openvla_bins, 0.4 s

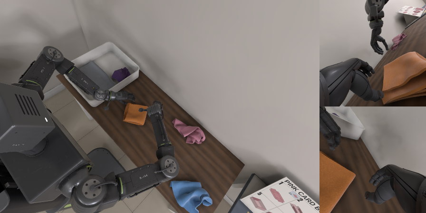R -37 20 1062, -13 44 89, 27 -84 46, 24, tips 13 23 104, 18 58 105, 3 60 105, -10 59 102, -23 61 92. L -200 -31 1079, 37 33 87, -91 32 26, 47, tips 13 -10 105, 18 -69 105, 3 -69 105, -11 -70 103, -23 -69 93. Base. Camera 1828, 13 -45 -89

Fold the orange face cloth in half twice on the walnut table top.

118 128 144 126 134 138 61 128 131 128 128 127 128 128 128 128 128 127 128 128 128 128 132 132 134 128 129 129 148 128 128 128 128 128 128 128 128 128 128 128 128 128 128 128 128 128 128
